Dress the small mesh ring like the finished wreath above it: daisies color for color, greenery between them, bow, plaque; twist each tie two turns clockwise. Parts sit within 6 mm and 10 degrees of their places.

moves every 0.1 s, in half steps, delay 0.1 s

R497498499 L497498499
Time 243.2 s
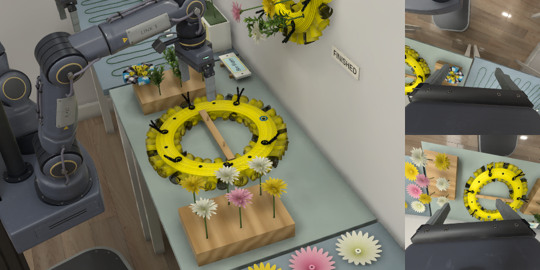C538 R476704559500600500447500585110e406653524 L370712686500600500447500585110e302652647

B505499494
L499500498 B517495480
B531490463
B543485450
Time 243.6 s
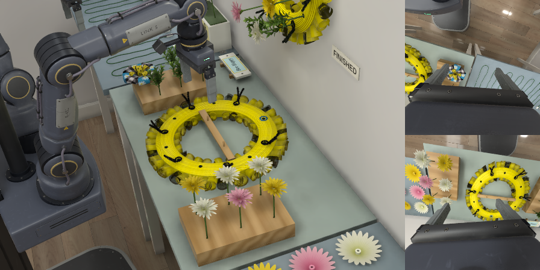C538 R478703555500600500450500587110e408653523 L377712686501600500450500587110e306652648

R509504499 B549484443
B547484444
B540486451
B527491467
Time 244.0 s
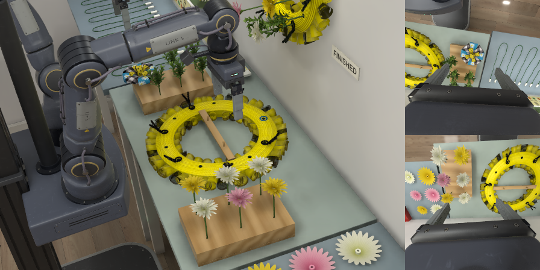C538 R495704537500600500465500594110e418653517 L418712683500600500465500594110e339652658

B512496485
hold
hold
hold
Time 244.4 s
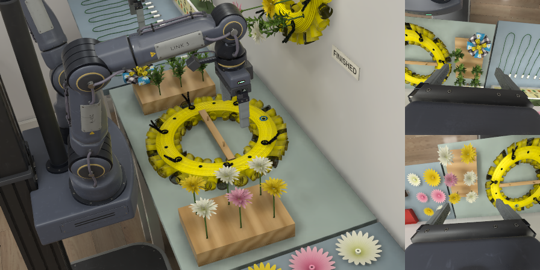C538 R497703531500600500469500595110e421653514 L426712680500600500469500595110e350653659

hold
hold
hold
hold
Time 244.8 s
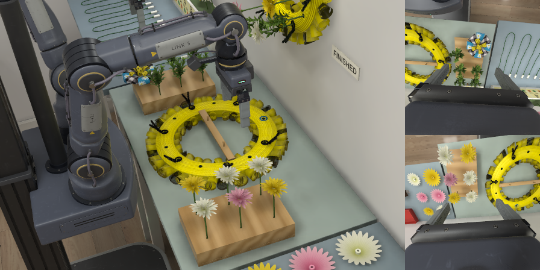C538 R498704531500600500469500595110e422653514 L426712680500600500469500595110e351652659

R497502499 L497502499
R497514499e500516500 L497514499e500516500
R497532499e500534500 L497532499e500534500
R497544499e500544500 L497544499e500544500
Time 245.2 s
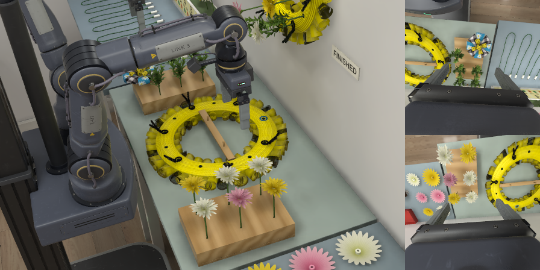C538 R498706531500600500469500595110e422654514 L426714680500600500469500595110e351654659

R499550498e500544500 L499552498e500544500
R499548498e500542500 L499550498e500542500
R497544499e500540500 L498542501e500540500
R497538499e500540500 L498536501e500540500
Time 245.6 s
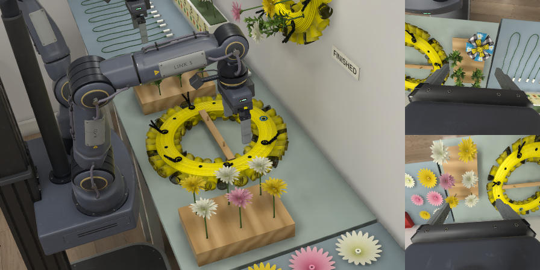C538 R498717531500600500469500595110e422664514 L426725680500600500469500595110e351663659

R497526499e500542500 L497526499e500542500
Re501526502 L497510499e500526500
hold
hold
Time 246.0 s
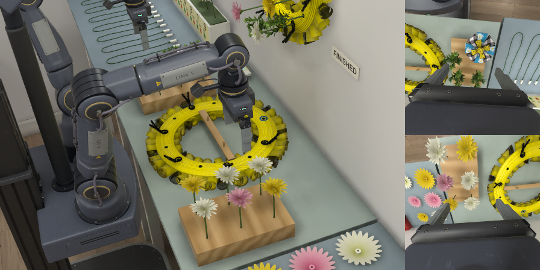C538 R498722531500600500469500595110e422672515 L426730680500600500469500595110e351671659

R497502499
hold
R495500496
R483506483502498496500
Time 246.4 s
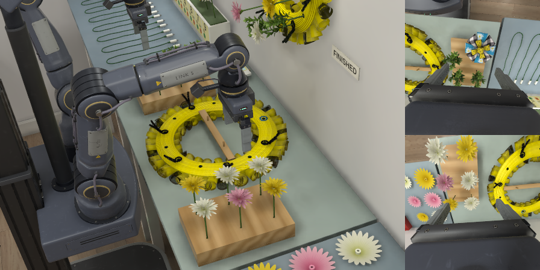C538 R498722531500600500469500595110e422671515 L426730680500600500469500595110e351671659

R466514465506494488460
R451522447512488482460
R444530437515484475460
R446534436515484473500
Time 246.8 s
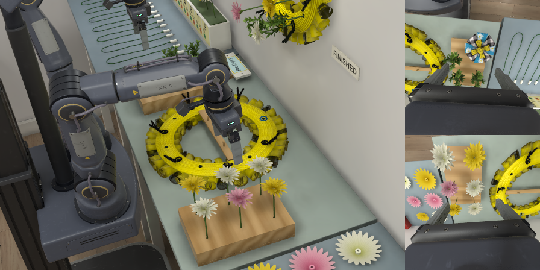C538 R490726523510599507463497593109e410670513 L426730680500600500469500595110e351671659

R451530439517484471460
R453528443517482471460
R454526444517482471460
R455526446517482471460
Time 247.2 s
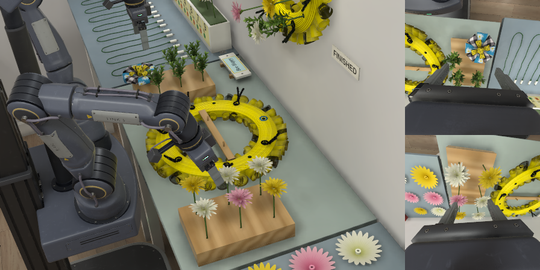C538 R479733509529593521451496587070e388670514 L426730680500600500469500595110e351671659

R456526443517482471460
R453528443515482473471
R449530438515482473500
R448532436515484475500
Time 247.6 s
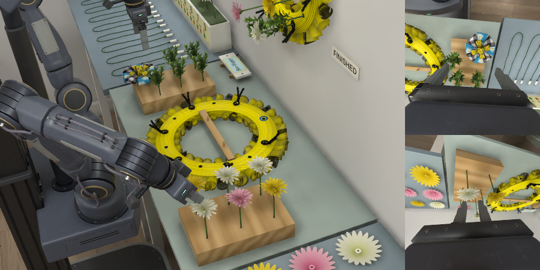C538 R469739497544582537439497579026e378673513 L426730680500600500469500595110e351671659

R451532439512486479500
R461526454507490485500
R475520471504494492500e507504485
R488510486
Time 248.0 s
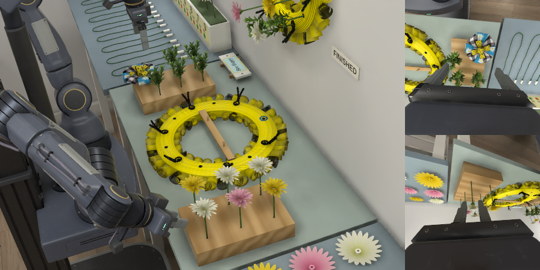C538 R460745486551571548432500573026e376676507 L426730680500600500469500595110e351671659

hold
hold
hold
hold
R512514511
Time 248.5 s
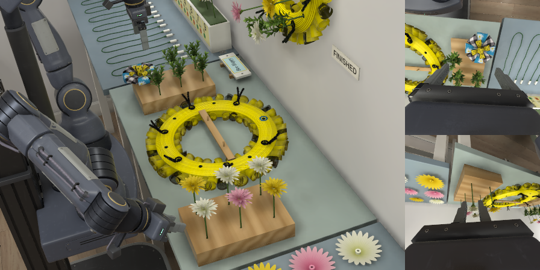C538 R459746485551571549431500573026e377676507 L426730680500600500469500595110e351671659

R526532523499500498500
R538550534
R543558541
R542556539
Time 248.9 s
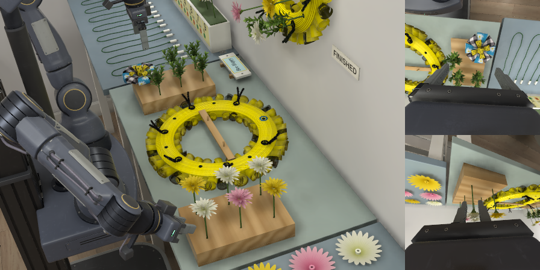C538 R466754490551571549431500572026e381676505 L426730680500600500469500595110e351671659

R537550535
R528538527
R518526519e532496497
R510516510
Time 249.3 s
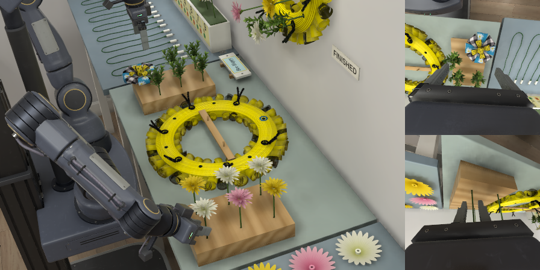C538 R473764497551571549431500573026e390675502 L426730680500600500469500595110e351671659

R505508504
R501502502
hold
hold
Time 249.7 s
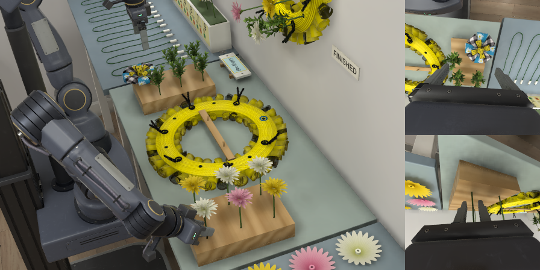C538 R474766498552571548431500573026e393674502 L426730680500600500469500595110e351671659

R500498500500500500474
hold
hold
hold
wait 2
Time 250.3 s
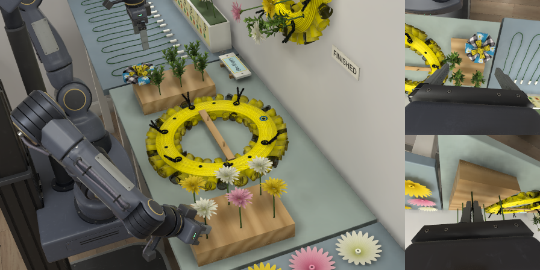C538 R474766498551571548431500573003e393674502 L426730680500600500469500595110e351671659

hold
hold
R498476501
R498450501
R496436501
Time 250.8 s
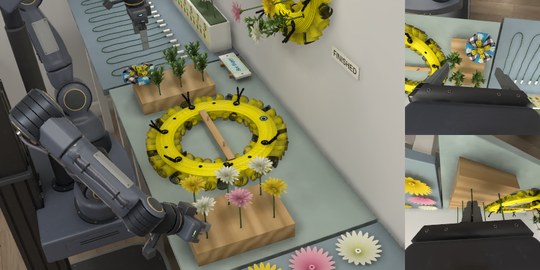C538 R474762498551571548431500573002e392674503 L426730680500600500469500595110e351671659

R491432504
R470434513
R447440529
R433454551502496499500
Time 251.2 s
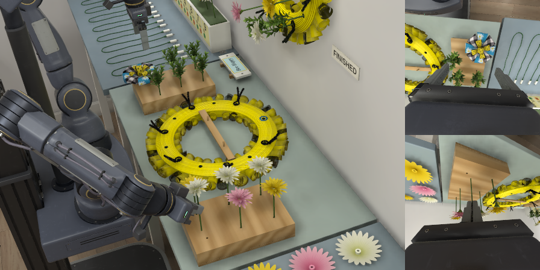C538 R470748500552571548432501573002e379675506 L426730680500600500469500595110e351671659

R427462570502492499500
R433472583503484501500
R440478595501476502500
R454486605503468501500
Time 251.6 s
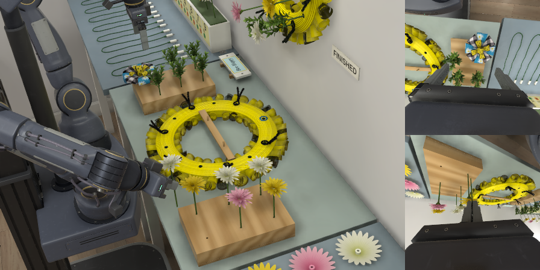C538 R455741516548571552426500567002e359681514 L426730680500600500469500595110e351671659

R463490611503464501500e478518496
R477494611506462501500e499506484
R487498611506462501500e518498470
R497502614504460499500e540488460
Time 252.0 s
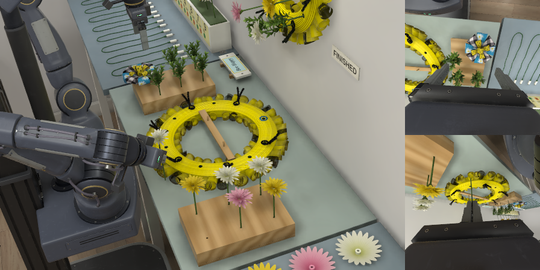C538 R448739540532570564411499546002e353686515 L426730680500600500469500595110e351670659

R504506611504462499500
R511516611504464499500
R517524605504466499500
R522536592504470499500
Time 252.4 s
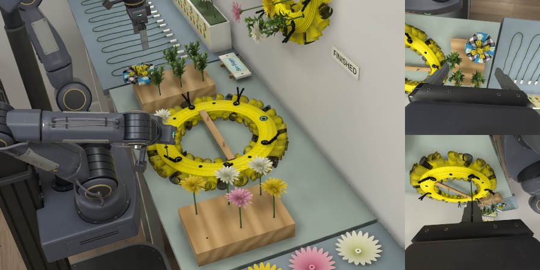C538 R450741563514569571402499520002e365681506 L426730680500600500469500595110e351670659

R523546579503476501500
R516548552502486499500
R507542524502492499500
R502524506
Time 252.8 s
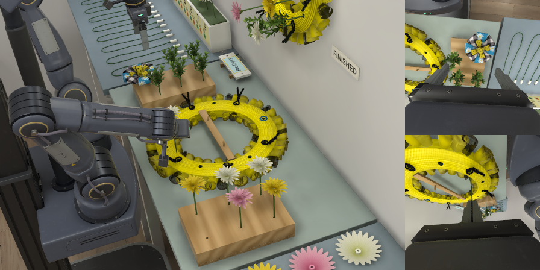C538 R454751577503568573400499505002e389673505 L426730680500600500469500595110e351670659

hold
L499500498
hold
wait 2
R501508497
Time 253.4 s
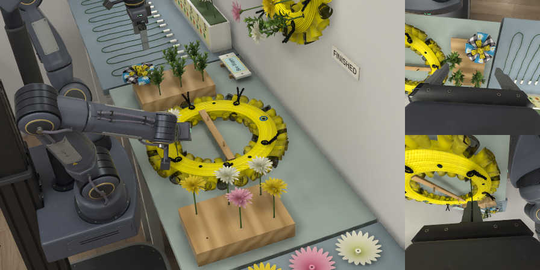C538 R454753578502568573400499504002e392673506 L426730680500600500469500595110e351670659

R499516496
R499520498
R499524498
R500532500
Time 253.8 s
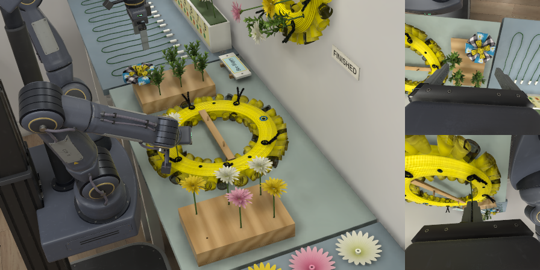C538 R454757577502568574400499504002e394672507 L426730680500600500469500595110e351670659

R500536500
R500536500
R499530498
R499518498
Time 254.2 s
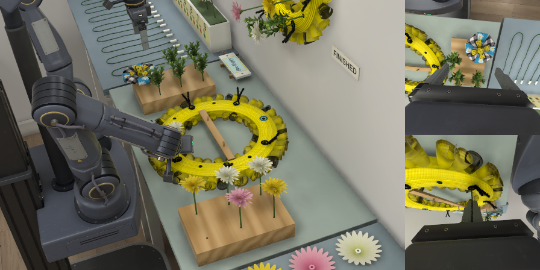C538 R454764577502568574400499504002e401671509 L426730680500600500469500595110e351670659

hold
hold
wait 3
R497498499
hold
